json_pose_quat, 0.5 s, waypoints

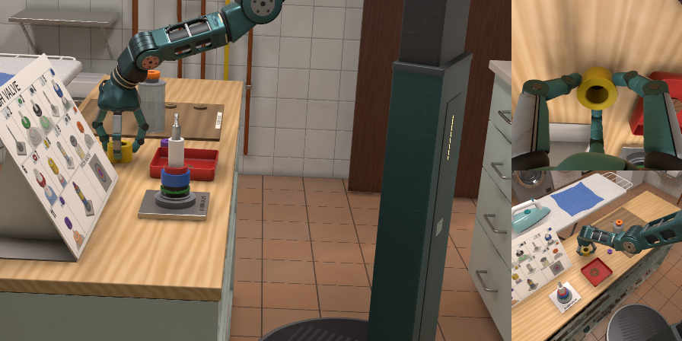R 495 297 31, 0 0 -100, -100 -1 0, 50, tips 0 -33 152, 29 17 152, -29 17 152. Base. Camera -610 1795 618, 43 -84 -32, -88 -46 4
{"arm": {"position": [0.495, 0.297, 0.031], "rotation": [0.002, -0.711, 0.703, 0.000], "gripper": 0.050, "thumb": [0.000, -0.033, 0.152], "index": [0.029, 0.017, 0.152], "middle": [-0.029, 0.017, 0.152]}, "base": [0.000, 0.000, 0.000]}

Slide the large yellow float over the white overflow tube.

{"arm": {"position": [0.445, 0.312, 0.098], "rotation": [0.000, -0.744, 0.668, 0.000], "gripper": 0.035, "thumb": [0.000, -0.025, 0.150], "index": [0.019, 0.010, 0.149], "middle": [-0.018, 0.011, 0.149]}}
